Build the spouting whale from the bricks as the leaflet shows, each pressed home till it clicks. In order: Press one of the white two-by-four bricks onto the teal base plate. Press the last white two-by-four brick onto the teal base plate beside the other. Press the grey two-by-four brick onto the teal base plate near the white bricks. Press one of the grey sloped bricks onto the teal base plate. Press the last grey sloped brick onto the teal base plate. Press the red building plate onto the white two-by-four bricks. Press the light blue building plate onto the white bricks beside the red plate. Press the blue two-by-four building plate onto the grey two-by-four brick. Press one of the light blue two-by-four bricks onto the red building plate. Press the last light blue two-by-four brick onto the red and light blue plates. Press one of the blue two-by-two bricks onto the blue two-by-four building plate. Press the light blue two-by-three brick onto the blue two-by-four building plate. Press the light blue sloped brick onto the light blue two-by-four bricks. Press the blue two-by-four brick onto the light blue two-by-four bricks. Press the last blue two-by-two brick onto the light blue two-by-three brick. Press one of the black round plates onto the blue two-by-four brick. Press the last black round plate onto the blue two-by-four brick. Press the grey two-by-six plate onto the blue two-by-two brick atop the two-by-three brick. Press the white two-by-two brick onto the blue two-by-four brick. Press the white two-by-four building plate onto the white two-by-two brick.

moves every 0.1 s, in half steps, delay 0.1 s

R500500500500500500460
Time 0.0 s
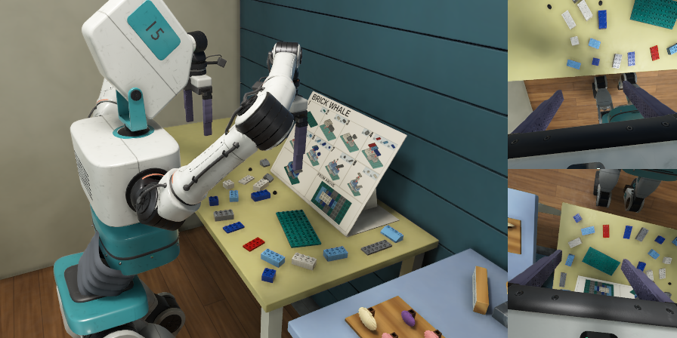C527 R523620500500600500448500585128e509567428 L459626568500600500552500415128e395572604

R504512497500506500460 L498506512
R511532492500514500460 L497518532
R520558488500524500460 L490534558
R527582483500536500460e514522478 L478546576e457550534
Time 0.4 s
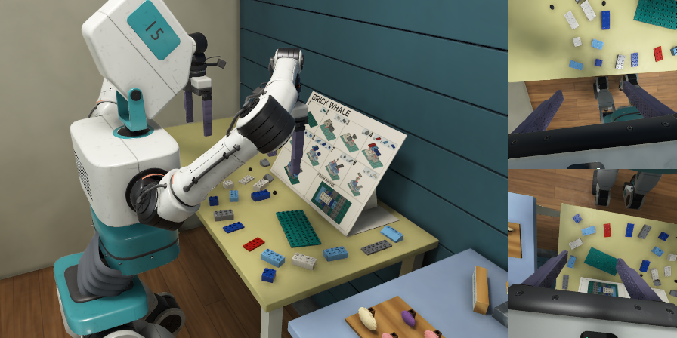C527 R525627499500600500457500590088e510569426 L458630575500600500552500415128e392576607

R532596478500542500460e524536476 L461554583e441560535
R534598477500544500460e531546476 L447556583e430568533
R535600476500544500469e534554477 L436558575e425578526
R534602477500544500500e532554478 L426558567e422586520
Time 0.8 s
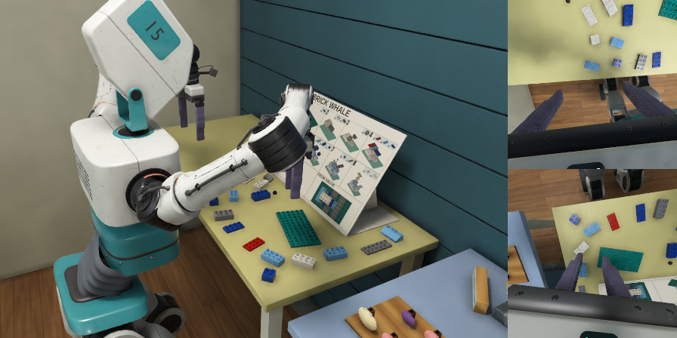C527 R534652493500600500493500600029e517579421 L445644594500600499552499415128e377592614

R533602477500544500500e529558479 L419554559e420594510
R533600477501544498500e527560483 L414552552
R528580481501536498500e521552486 L429542537
R517546489500522500500e514536491 L454526519
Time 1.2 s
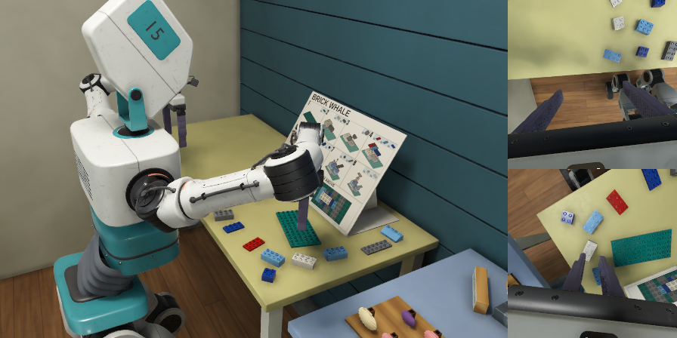C527 R540670489500600500521500598029e523591417 L430654603501600499552499415128e360613615

R510526494500512500500 L472514510
R507522495501510498500 L476510508
R506522497501510498500 L477512508
R506522497500508500500 L477512508
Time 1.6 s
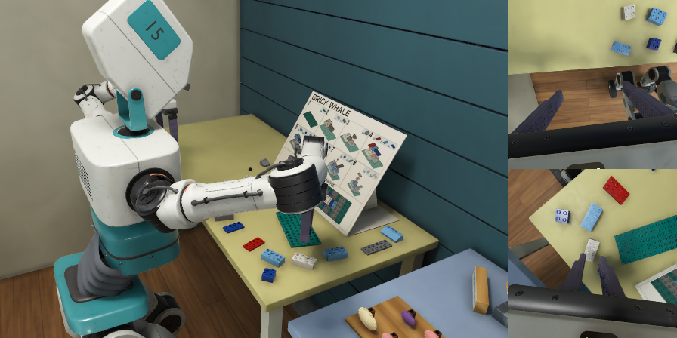C527 R541676488500600500529500596029e524595416 L424657605500600500552500415128e356620613

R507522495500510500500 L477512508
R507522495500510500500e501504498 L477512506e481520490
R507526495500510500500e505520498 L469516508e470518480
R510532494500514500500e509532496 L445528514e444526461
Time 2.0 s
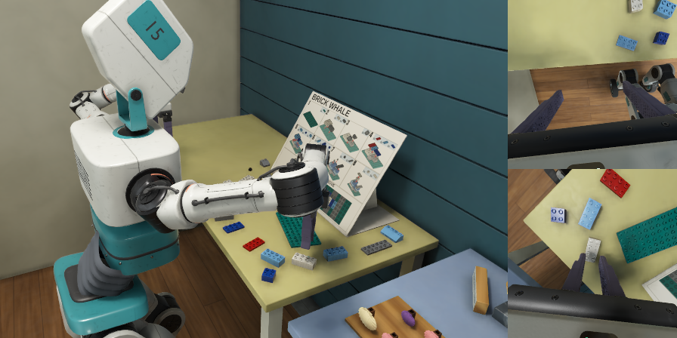C527 R543681487500600500536500593029e525597416 L418660607500600500552500415128e351625610

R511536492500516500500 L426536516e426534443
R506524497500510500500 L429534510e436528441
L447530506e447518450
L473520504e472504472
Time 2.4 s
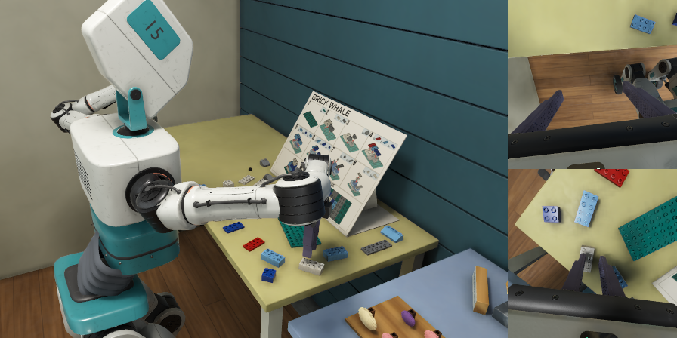C527 R545686486499600500544500590029e526601416 L404667609501600500552499415128e337631598

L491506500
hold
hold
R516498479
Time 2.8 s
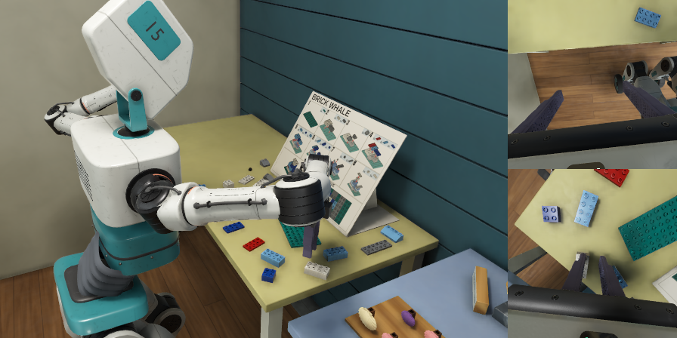C527 R545686486500600500543500590029e526601416 L403668609500600500552500415128e336631596

R531496458
R537500452
R532504456499500497500
R518504474
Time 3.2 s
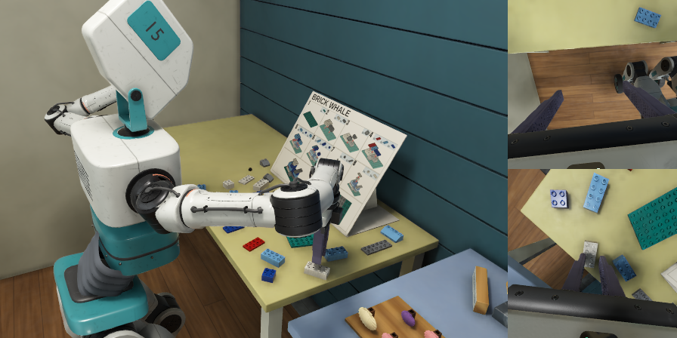C527 R552686477500600500543500590029e523604409 L403668609500600500552500415128e336631597

R506500492
hold
R500500500
R498502499
R491510504
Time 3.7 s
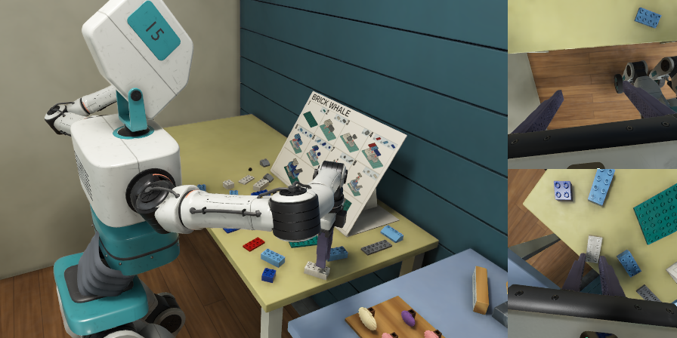C527 R552686476501600500543500590029e523604408 L403668609500600500552500415128e336631597

R484520510499500502500
R486528509
R492530507e506520501
R496524503502500501500
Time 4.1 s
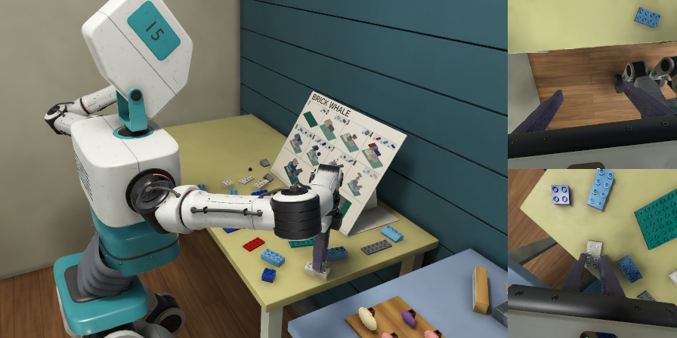C527 R550691477500600499543501590029e524606409 L403668609500600500552500415128e336631597

R498514499
hold
hold
R500504500500500500471
R500502500
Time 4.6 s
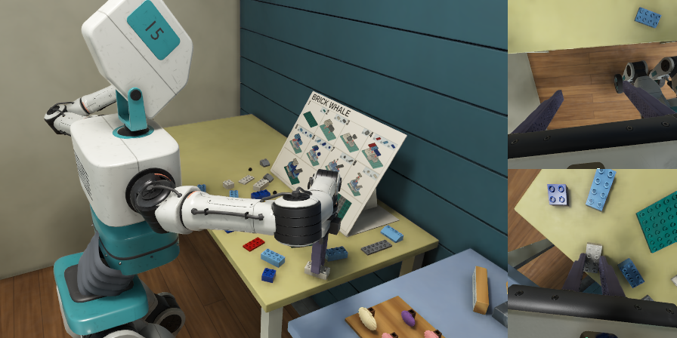C527 R550693477500600500543500590029e524607409 L403668609500600500552500415128e336631596

hold
hold
hold
hold
hold
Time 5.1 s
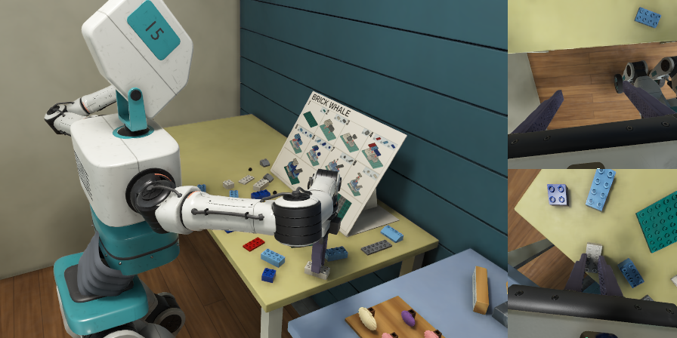C527 R550693478500600500543500590025e524607409 L403668609500600500552500415128e336631596

hold
R498484508500506500500
R497464523500514500500
R495456556500526500500
R493462587499534502500
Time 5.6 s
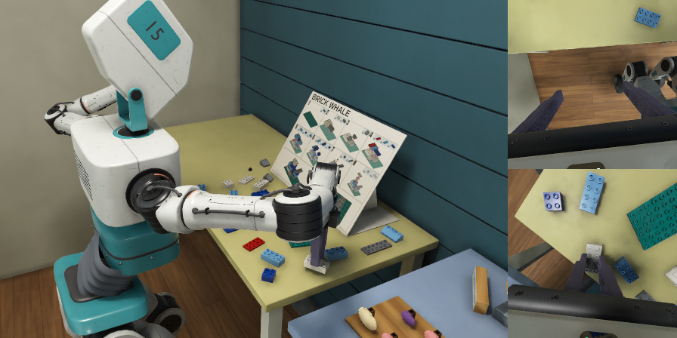C527 R549687484500600500553500585025e526604414 L403668609500600500552500415128e336631597

R490472605499538502500
R490480610500542500500e517472601
R489488612501542498500
R491492613503542499500
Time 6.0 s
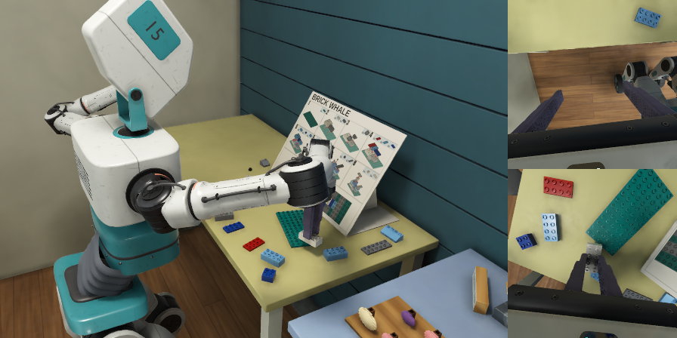C527 R546682507500600499576501564025e530599437 L403668609500600500552500415128e336631597

R488496613503542499500
R489500612501542498500
R490510610501540498500
R492520602503538499500
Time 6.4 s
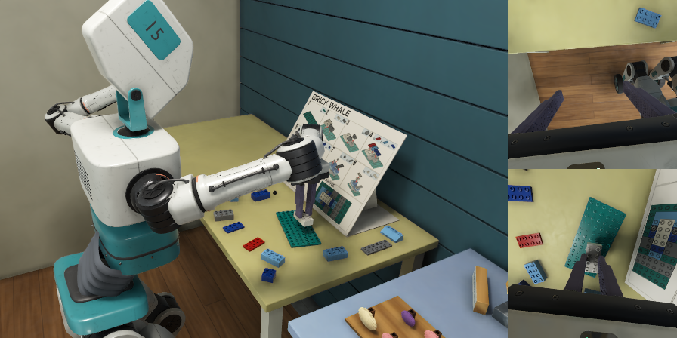C527 R543682532499600499593501537025e528600461 L403668609500600500552500415128e336631597

R493528573503530499500
R498532542501522498500
R501522519501512498500 L500500500
hold
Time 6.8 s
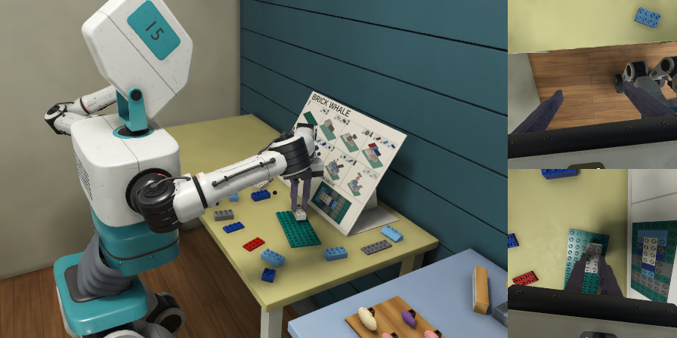C527 R542688543500600500598501520025e525605472 L403668609500600500552500415128e336631597

hold
hold
R501500498
hold
R500504500
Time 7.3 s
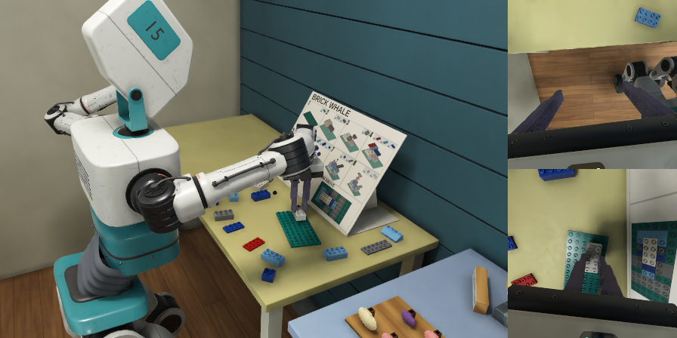C527 R542688543500600500598500520025e525605472 L403668609500600500552500415128e336631597

R500508500
R500512500
R500512500e499500502
R500508500502498501500e500498500
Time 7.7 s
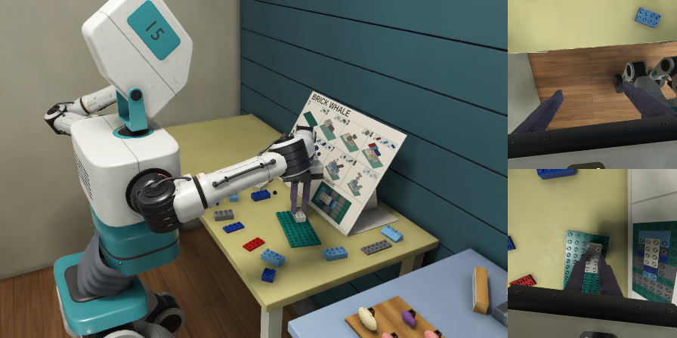C527 R542690543500600500598500520025e525606472 L403668609500600500552500415128e336631597

R496506498500492500500
R499506497500496500500
R504506497500510500500
R504506500
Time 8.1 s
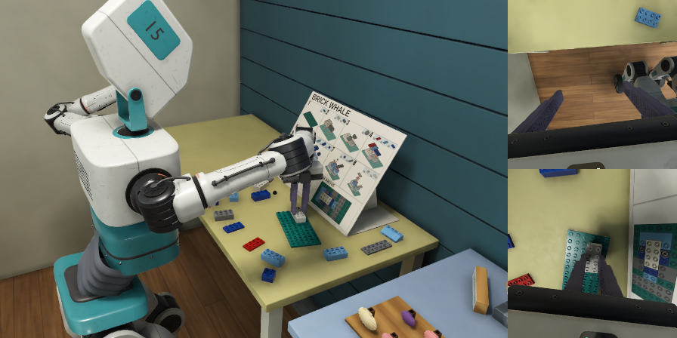C527 R543690543500600500598500519025e525605472 L403668609500600500552500415128e336631596

R503506504500494500500
R499506506
R494506503500506500500
R494506499502512501500
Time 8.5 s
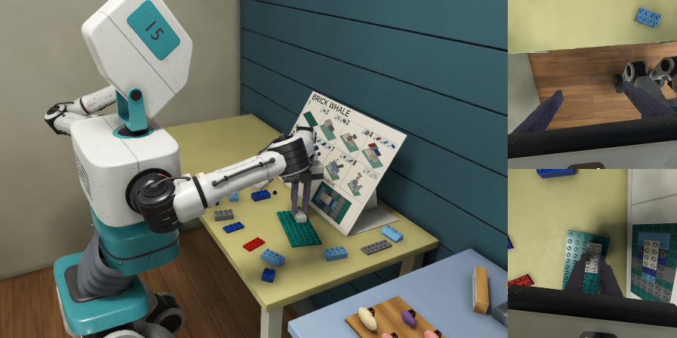C527 R543690544500600500598500520025e525605473 L403668609500600500552500415128e336631597

R497508496501502503500
R500514496499494502500
R501524498
R501532498
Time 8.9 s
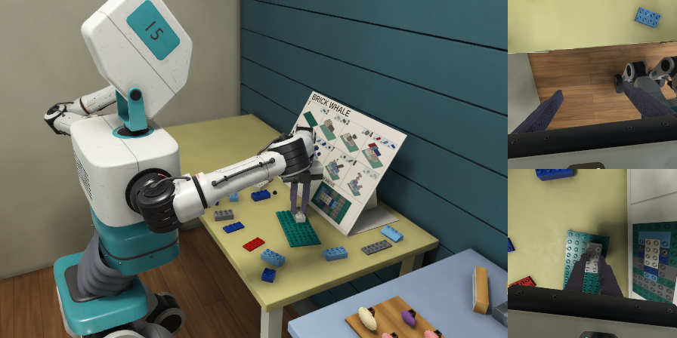C527 R542690544500600500598500520025e525606473 L403668609500600500552500415128e336631597

R501538498
R501542498
hold
hold
R502520496
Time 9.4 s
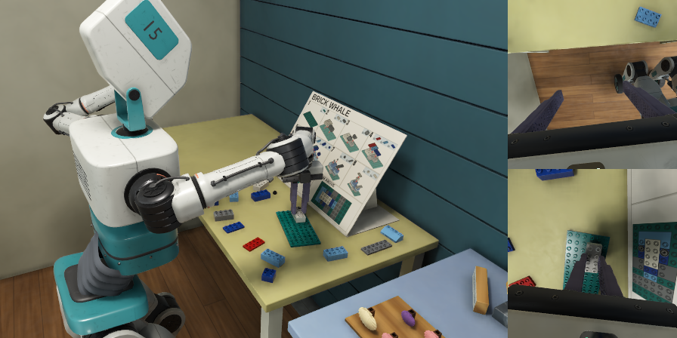C527 R542690544500600500598500520025e525606473 L402668609500600500552500415128e335631596

R502502496
R501498498500502500500
R498496499
R499496502500500500500
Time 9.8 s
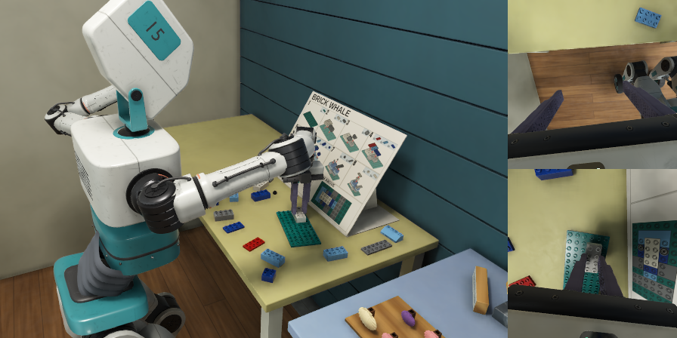C527 R542690543500600500598500519025e525605472 L403668609500600500552500415128e336631597

R501500503
R500506500
R500508500
R498506499500494500500
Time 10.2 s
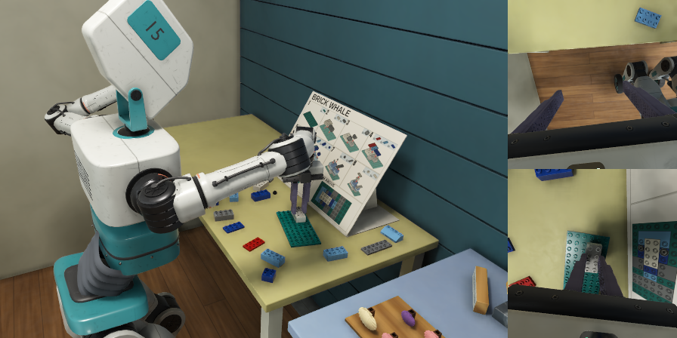C527 R542690544500600500598500519025e525606473 L403668609500600500552500415128e336631597

R497506496500490500500
R502506496500504500500
R505506498499516502500
R504506502499504502500
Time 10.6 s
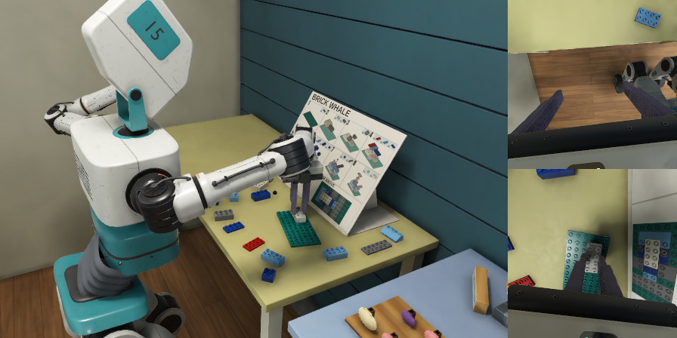C527 R543690544500600500598500517025e525606472 L403668609500600500552500415128e336631597

R502506505500488500500
R495506504500498500500
R493506501500514500500
R496506498499508502500
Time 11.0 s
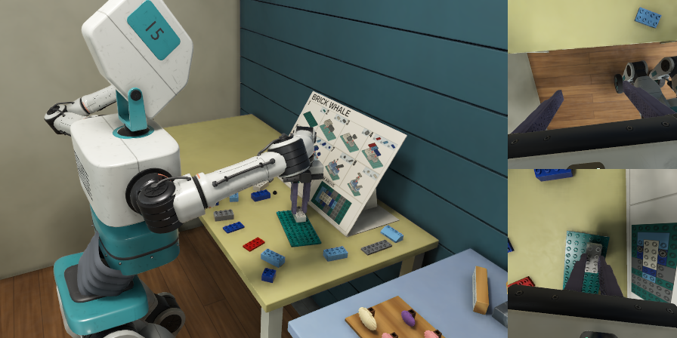C527 R542690544500600500599500517025e525606473 L403668609500600500552500415128e336631597

R502510496499494502500
R502522496
R502534496
R502544496
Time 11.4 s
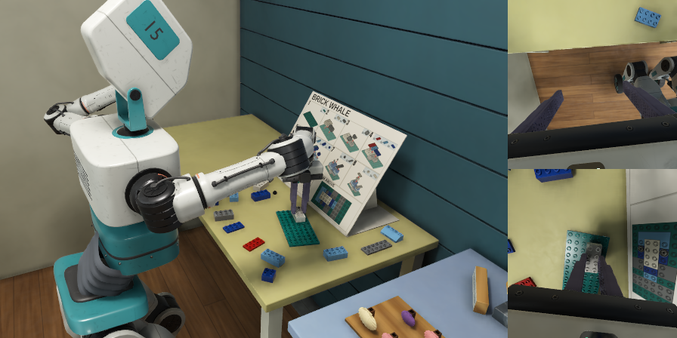C527 R542690544500600500598500519025e525606473 L402668609500600500552500415128e336631596

R502552496
R502554496
hold
hold
R501526498
